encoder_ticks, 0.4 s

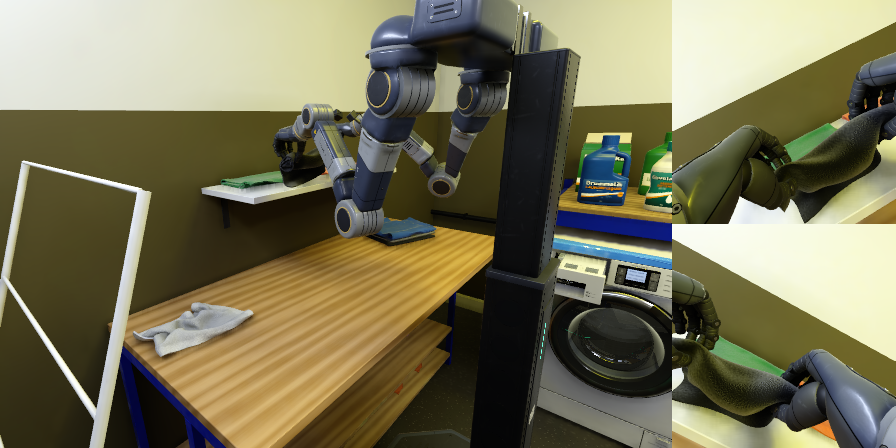R joints 31 36 -48 112 9 -69 33, 576 -111 1252, 48 21 -85, 87 -1 49, 15, tips 16 31 125, 21 60 126, 4 61 126, -13 55 122, -28 56 109. L joints -15 29 -2 108 -1 -69 16, 577 37 1252, 46 -28 -84, -87 4 -49, 20, tips 16 -29 124, 21 -64 125, 4 -65 125, -12 -60 122, -28 -61 109. Torso joints 789. Base. Camera -287 820 1354, 63 -72 -28, -76 -65 -3
2396,2455,1499,3326,2150,1264,2425,15,16,31,125,21,60,126,4,61,126,-13,55,122,-28,56,109,1875,2376,2020,3278,2038,1262,2232,20,16,-29,124,21,-64,125,4,-65,125,-12,-60,122,-28,-61,109,789,0,0,2048

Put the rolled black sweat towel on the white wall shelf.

2399,2454,1501,3344,2153,1248,2423,0,15,34,124,21,57,125,4,60,125,-13,55,122,-28,56,109,1873,2374,2019,3297,2034,1244,2235,20,16,-30,124,21,-65,125,4,-65,125,-12,-63,122,-28,-65,109,789,0,0,2048
